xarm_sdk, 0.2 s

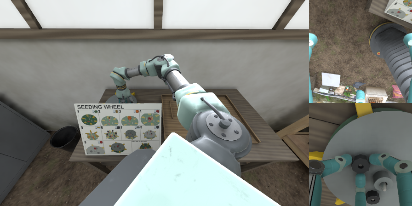R 573 -330 889, 0 0 -100, 91 41 0, 33, tips 0 -25 146, 22 13 147, -21 12 146. L 496 190 1209, 0 0 -100, 0 -100 0, 142, tips 0 82 147, 71 -41 147, -71 -41 147. Base. Head -50 46. Camera 79 -62 1445, 44 -53 -72, -77 -64 0
right.set_servo_cartesian([572.9, -330.2, 889.4, 179.7, 0.0, 114.1])
right.set_gripper_position(199)
right.move_thumb(0.0, -24.7, 146.5)
right.move_index(21.7, 12.7, 147.0)
right.move_middle(-20.9, 12.1, 146.0)
left.set_servo_cartesian([496.4, 189.9, 1208.8, -180.0, 0.1, 0.0])
left.set_gripper_position(850)
left.move_thumb(0.0, 82.0, 146.6)
left.move_index(71.1, -41.1, 146.5)
left.move_middle(-71.1, -41.0, 146.5)
base.move(0.0, 0.0, 0.0)
head.move(-50.0, 46.0)

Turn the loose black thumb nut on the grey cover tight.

right.set_servo_cartesian([572.9, -329.2, 891.7, 179.7, -0.1, 138.6])
right.set_gripper_position(211)
right.move_thumb(0.0, -25.7, 146.5)
right.move_index(22.6, 13.0, 147.0)
right.move_middle(-21.3, 12.9, 146.1)
